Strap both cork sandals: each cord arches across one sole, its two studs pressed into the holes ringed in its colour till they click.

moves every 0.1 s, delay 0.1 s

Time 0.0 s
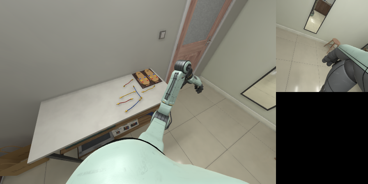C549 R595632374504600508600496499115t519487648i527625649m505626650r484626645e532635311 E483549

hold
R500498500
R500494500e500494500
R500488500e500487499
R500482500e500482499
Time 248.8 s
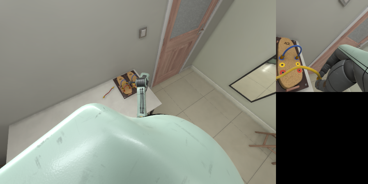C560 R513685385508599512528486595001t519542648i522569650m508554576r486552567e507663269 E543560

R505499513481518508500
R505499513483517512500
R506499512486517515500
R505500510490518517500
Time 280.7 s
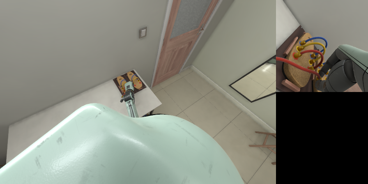C560 R482707382532586538463474589001t519541648i522568650m508554576r486551567e505666251 E543560

R499460492488503503500
R514468497488503509500
R531480506491502512500
R545491513495502513500
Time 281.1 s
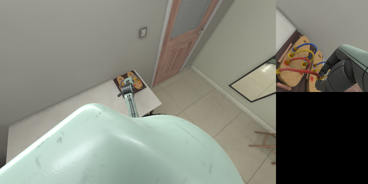C560 R484692379527594522468486594001t519541648i522568650m508554576r486551567e504665258 E543560

R549497515498507513500
R547499514498512513500
R538499511497517512500
R529500507497522510500
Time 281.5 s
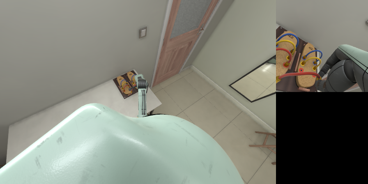C560 R504691384509598516484486598001t519541648i522568650m508554576r486551567e507664264 E543560

R520499504496525506500
R514500501494526503500
R509500500490524501500
R506500499485521502500
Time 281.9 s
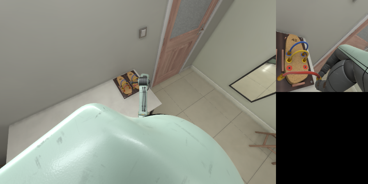C560 R512691385504600505522494597001t519541648i522568650m508554576r486551567e508663269 E543560

R505500499482519505500
R505500499482518509500
R506500498485517513500
R506500498488517515500
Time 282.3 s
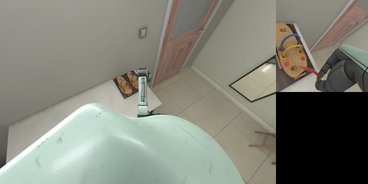C560 R514691383490598481548522585001t519541648i522569650m508554576r486551567e508658284 E543560

R506501498492519516500
R505501498496520517500
R502501499499522515500
R499501500500523512500
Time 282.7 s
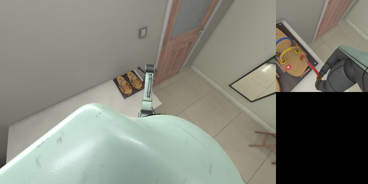C560 R515692383460589479562544565001t519541648i522569650m508554576r486551567e512655291 E543560

R497502501501524510500t505517495
R496502502503525509500
R494502502504525508500
R493502503504525508500
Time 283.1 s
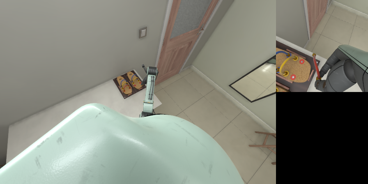C560 R513692384442582500575553541001t521541648i522569650m508554576r486551567e514656288 E543560

R492502503504526508500
R491502504505526507500
R489502505507525506500t501517494
R488503505508524506500
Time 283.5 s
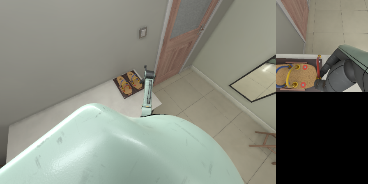C560 R509693387439574530579560514001t522541648i522569650m508554576r486551567e512659281 E543560

R485504507511523507500
R483507509514521508500
R479512510513516505500
R475517512510511501500
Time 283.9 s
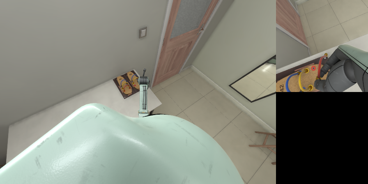C560 R502695392447559561574567499001t522541648i522569650m508554576r486551567e508662272 E543560

R476520511502506492500t500516494i503482493
R482519507493502482500
R487514505489500477500
R490512503487500476500
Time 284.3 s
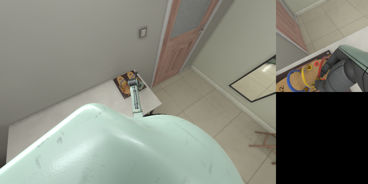C560 R494703396463568563585553493001t522541648i522569650m508554576r486551567e503662273 E543560

R492510503487500476500
R493508503487500477500
R494507502489500481500t499517495
R496505502492500485500
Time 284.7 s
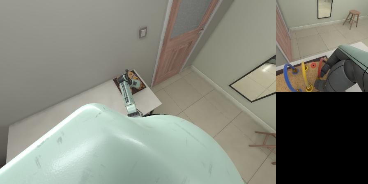C560 R492708397490587548597518486001t522541648i522569650m508554576r486551567e494656287 E543560

R498503501495500491500
hold
hold
R500500499500500500500
